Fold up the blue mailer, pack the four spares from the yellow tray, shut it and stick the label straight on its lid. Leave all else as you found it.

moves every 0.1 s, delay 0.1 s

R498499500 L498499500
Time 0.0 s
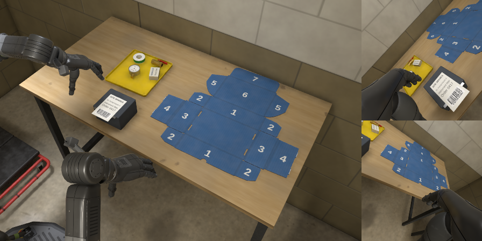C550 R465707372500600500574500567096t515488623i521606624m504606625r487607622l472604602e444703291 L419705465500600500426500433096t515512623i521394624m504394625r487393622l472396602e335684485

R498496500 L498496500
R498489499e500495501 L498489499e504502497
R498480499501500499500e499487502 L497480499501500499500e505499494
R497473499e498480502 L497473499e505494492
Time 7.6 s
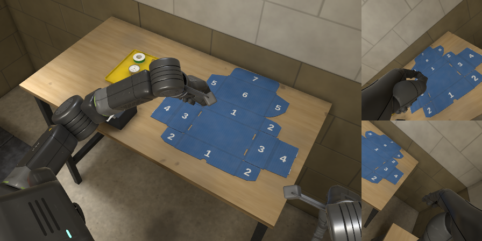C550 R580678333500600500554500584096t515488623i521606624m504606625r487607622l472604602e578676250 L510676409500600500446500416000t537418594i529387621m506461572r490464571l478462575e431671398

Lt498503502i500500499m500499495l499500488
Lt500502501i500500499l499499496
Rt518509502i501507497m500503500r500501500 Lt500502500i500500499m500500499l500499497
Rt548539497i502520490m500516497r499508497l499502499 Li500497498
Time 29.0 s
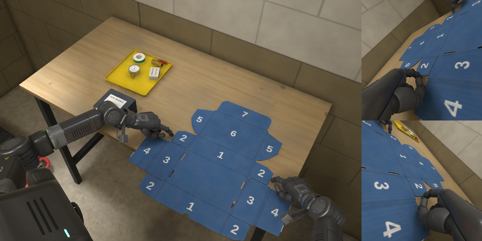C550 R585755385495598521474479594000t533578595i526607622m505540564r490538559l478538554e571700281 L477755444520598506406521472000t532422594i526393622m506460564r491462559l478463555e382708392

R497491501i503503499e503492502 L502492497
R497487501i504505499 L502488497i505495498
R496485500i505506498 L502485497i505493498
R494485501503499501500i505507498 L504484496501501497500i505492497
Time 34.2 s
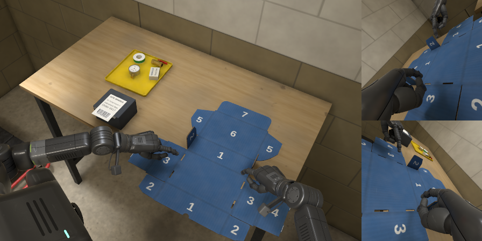C550 R559741386492599515455483588000t533578595i529610621m505540564r490538559l478538554e574691282 L481746414534592518409538481000t532422594i529390622m506460564r491462559l478463555e366710384

R459492521484484493500 L492511431514498493500
R461494519485484494500 L492512432514498493500
R467499516487487495500e472487549 L493515435514498494500
R475506512490490496500 L495517443513498495500
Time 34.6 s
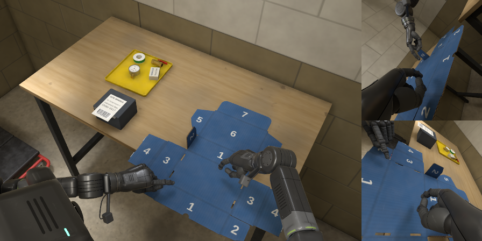C550 R544739394501600492436507577000t533578595i529610621m505540564r490538559l478538554e565686304 L479750388541584535414549486000t532422594i529390622m506460564r491462559l478463555e359726365

R485513507494494497500 L500522455510498496500
R492517504497496498500 L504528466507498498500
R499513500 L509534481504499499500
R500505500 L512536490
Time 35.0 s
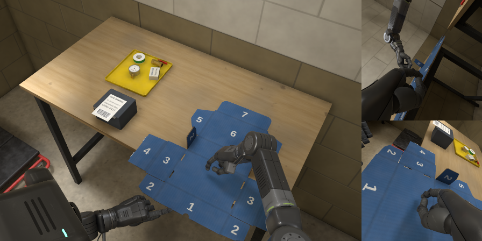C550 R537743397507598482429518569000t533578595i529610621m505540564r490538559l478538554e557685315 L478758370545576548417555490000t532422594i529390622m506460564r491462559l478463555e358739339

L509525497
L504510498
hold
hold
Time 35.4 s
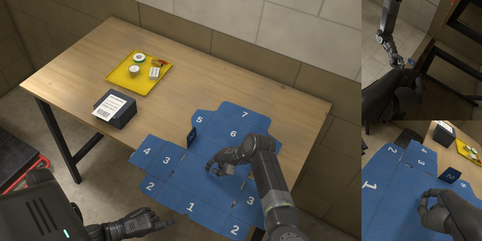C550 R537744397507598482429518568000t533578595i529610621m505540564r490538559l478538554e557686315 L482768368545575549417556491000t532422594i529390622m506460564r491462559l478463555e362743330

hold
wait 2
R501500500 L501500501
hold
hold
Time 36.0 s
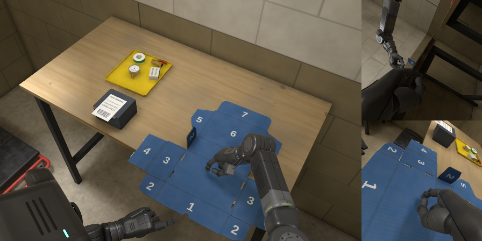C550 R537744397507598482429518568000t533578595i529610621m505540564r490538559l478538554e557686315 L482768368545575549417556491000t532422594i529390622m506460564r491462559l478463555e362743331

hold
R499508498 L506500509
R499516498 L511500519
R500519498 L513495522
R501514500 L509489516500500501500
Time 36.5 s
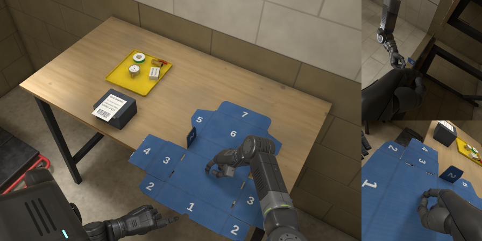C550 R537748397507598482429518568000t533578595i529610621m505540564r490538559l478538554e556688315 L484768371545575549418556491000t532422594i529390622m506460564r491462559l478463555e365744334

R500513499i499501500 L504481508500500502500
R500513498498500499500 L501475503500500502500
R500512498 L501472503500500503500
L502471505499500503500r499500500
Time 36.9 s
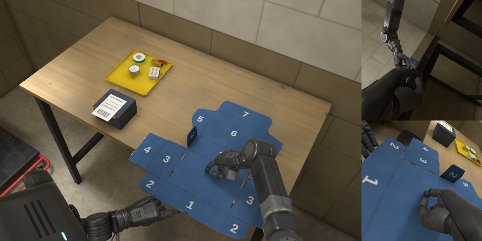C550 R537749397504599485429514569000t533578595i529611621m505540564r490538559l478538554e556689315 L486762375544576549416554491000t532422594i529391622m506460564r491463559l478463555e367743342

Ri500498501 L504471509498501505500
L506470512497501506500i498497498
Ri499497501 L508469517493502511500i498496498
L509469520489503516500i498494498
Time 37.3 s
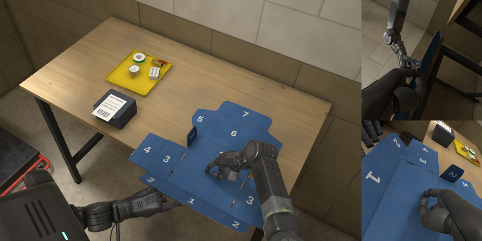C550 R537749397503599485429513569000t533578595i529611621m505540564r490538559l478538554e557690314 L487752377539579547413548491000t532422594i530395623m506460564r490463559l478463555e370740354

Ri499497501 L512471525486504521500i498492497
L514475527485503521500
L517483531485499518500i498492497
Ri500497502 L519493530488495514500i498490497
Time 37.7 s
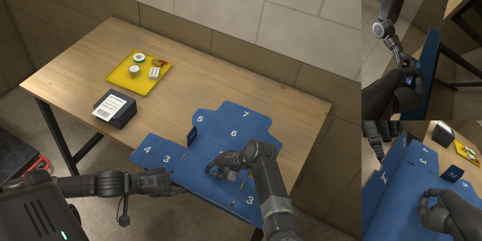C550 R537749398503599485429513569000t533578595i528611621m505540564r490538559l478538554e557690314 L490742385519593532403523490000t532422594i529395622m506460564r490463559l478463555e385730377

Ri500496502 L517505525491493509500
L513513518494492506500i497491497
L507518511496493503500
Ri500495502 L503517506497496502500i498494497
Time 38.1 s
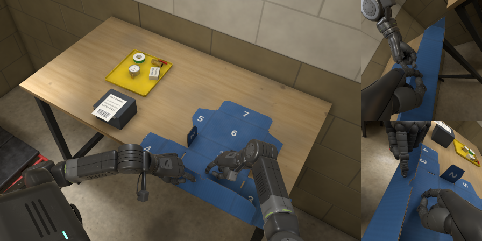C550 R537749398503599485429513569000t533578595i528611621m505540564r490538559l478538554e557690314 L495742393503598520402507482000t532422594i529389621m506460564r490463559l478463555e398725383

L501514504
Ri501495502 L501511504499498502500i499495498
Ri502495502 L500500502501500502500i499498499
L497489497503502500500
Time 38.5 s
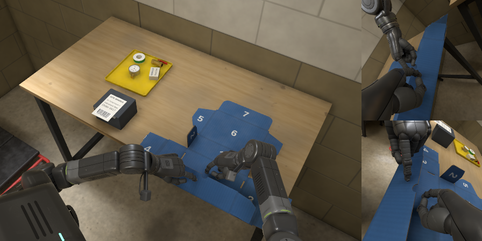C550 R536749397504599485429513569000t533578595i527611621m505540564r490538559l478538554e556690314 L495744394504598519402508480000t532422594i528387620m506460564r490463559l478463555e397726382

R500511498i502495502 L491486488505504498500i500499499
L484490478504505495500
L483498474499499496500
L486502475493492497500
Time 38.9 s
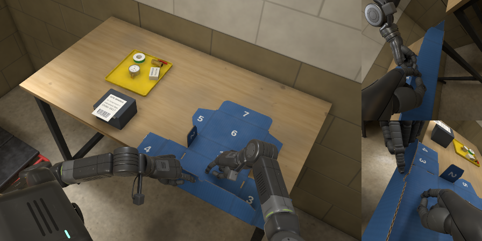C550 R537749398503599485429512569000t533578595i530611621m505540564r490538559l478538554e557690314 L493740389509597524402513486000t532422594i528386619m506460564r490463559l478463555e393726382

L491505479490488498500i501500500
L491507482491488497500i501501500
Ri500495501 L483511491494489494500i501504502
L473515500496490491500i500504502
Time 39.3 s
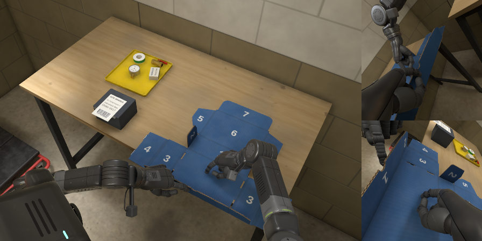C550 R537749398503599485429512569000t533578595i529611622m505540564r490538559l478538554e557690314 L488741380511598515405515473000t532422594i529386619m506460564r490463559l478463555e390731377

L462520511499491487500
Ri499494502 L455522517502491484500e421487468
L453522520504492484500e423478466
L456520520503493486500
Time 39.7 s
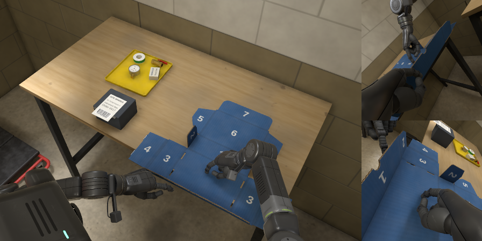C550 R537749398503599485429512569000t533578595i529610621m505540564r490538559l478538554e557690314 L475748383525596515413529460000t532422594i529390621m506460564r490463559l478463555e366731366

Ri500494502 L461518521502496491500
L468515520501498496500
Ri501494502 L482508514
L494503506
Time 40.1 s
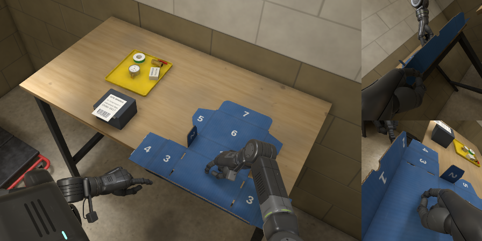C550 R537749398503599485429513569000t533578595i528610621m505540564r490538559l478538554e557690314 L460755391537591520421542456000t532422594i529390621m506460564r490463559l478463555e346720357

Ri501494502 L501500501500500500500
L501500500
Ri501493503
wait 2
Ri501494502
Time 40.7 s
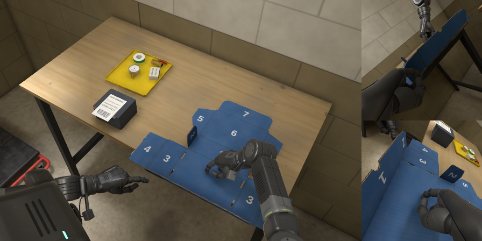C550 R537749398503599485429513570000t533578595i529610622m505540564r490538559l478538554e557690314 L458756392537591520421542456000t532422594i529390621m506460564r490463559l478463555e344718356

L502501501
hold
hold
hold
L502499509500501500500
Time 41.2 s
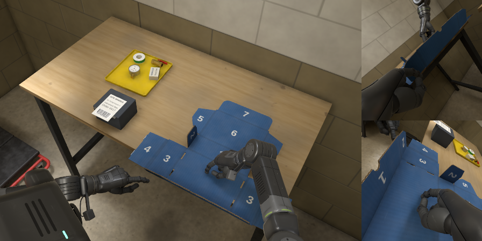C550 R537749398503599485429513570000t533578595i529610621m505540564r490538559l478538554e557690314 L458756392537591520421542456000t532422594i529390621m506460564r490463559l478463555e345719356

L505497519500502500500
L508494528499504502500
L510492530499507503500
L514490531498510504500
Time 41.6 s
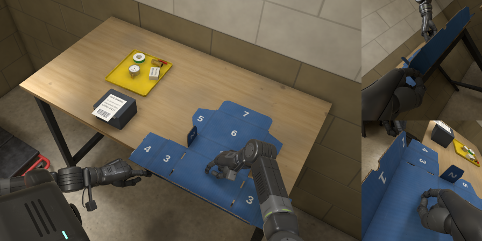C550 R537749398503599485429513570000t533578595i529610621m505540564r490538559l478538554e557690314 L460755399537591518419541459000t532422594i529390621m506460564r490463559l478463555e346716362

L518489529498512505500
Ri500494502 L523489528498516507500
L526490525498519508500
L531490520498521508500
